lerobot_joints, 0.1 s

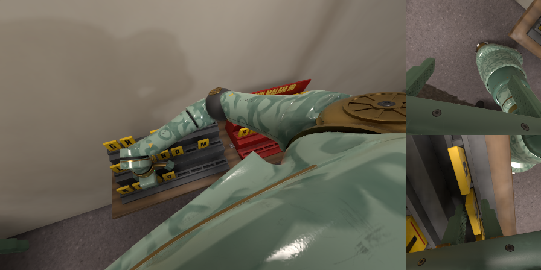R joints 63 12 -99 91 -147 91 -12, 357 -5 860, 0 0 -100, -94 34 0, 23. L joints 114 79 -119 135 115 -97 84, 312 329 1069, 0 0 -100, 0 -100 0, 110. Torso joints 430. Base. Head -38 56. Camera 94 -44 1455, 44 -34 -83, -61 -79 0
{"right_j1.pos": 63.2, "right_j2.pos": 11.9, "right_j3.pos": -99.2, "right_j4.pos": 90.6, "right_j5.pos": -147.4, "right_j6.pos": 91.2, "right_j7.pos": -12.5, "right_grip.pos": 21, "left_j1.pos": 113.6, "left_j2.pos": 79.5, "left_j3.pos": -119.1, "left_j4.pos": 134.9, "left_j5.pos": 115.3, "left_j6.pos": -96.9, "left_j7.pos": 84.4, "left_grip.pos": 100, "t1.pos": 429.8, "forward.pos": 0.0, "left.pos": 0.0, "turn_left.pos": 0.0, "pan.pos": -37.9, "tilt.pos": 55.9}

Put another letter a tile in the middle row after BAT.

{"right_j1.pos": 63.3, "right_j2.pos": 11.9, "right_j3.pos": -99.3, "right_j4.pos": 90.7, "right_j5.pos": -147.4, "right_j6.pos": 91.2, "right_j7.pos": -12.6, "right_grip.pos": 2, "left_j1.pos": 113.6, "left_j2.pos": 79.5, "left_j3.pos": -119.1, "left_j4.pos": 134.9, "left_j5.pos": 115.3, "left_j6.pos": -96.9, "left_j7.pos": 84.3, "left_grip.pos": 100, "t1.pos": 429.8, "forward.pos": 0.2, "left.pos": -0.2, "turn_left.pos": 0.0, "pan.pos": -37.9, "tilt.pos": 55.9}
